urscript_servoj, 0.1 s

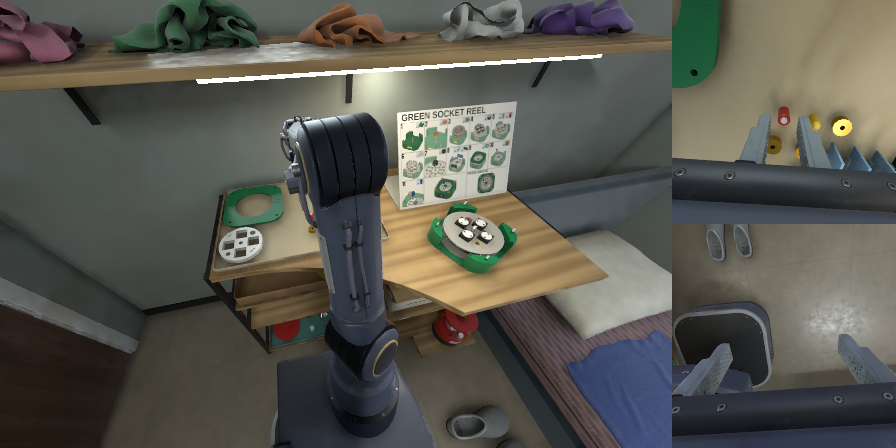R joints -12 -5 -24 109 -23 72 -5, 328 -348 842, 0 0 -100, 0 -100 0, 110. L joints 30 -4 -65 91 -2 71 3, 9 599 843, 0 0 -100, 99 15 0, 27. Torso joints 295. Base. Head 78 47. Camera -14 79 1309, 14 67 -73, 98 -20 0
servoj([-0.2170, -0.0849, -0.4184, 1.9099, -0.3959, 1.2615, -0.0881]) # right
rq_move(0) # right
servoj([0.5265, -0.0785, -1.1356, 1.5847, -0.0360, 1.2418, 0.0567]) # left
rq_move(193) # left
set_torso([0.295])
set_base([0.000, 0.000, 0.0000])
set_head([1.3697, 0.8208])

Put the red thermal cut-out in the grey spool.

servoj([0.5257, -0.0842, -1.1279, 1.5894, -0.0441, 1.2397, 0.0661]) # left
set_base([0.000, 0.000, -0.0004])
set_head([1.3685, 0.8206])
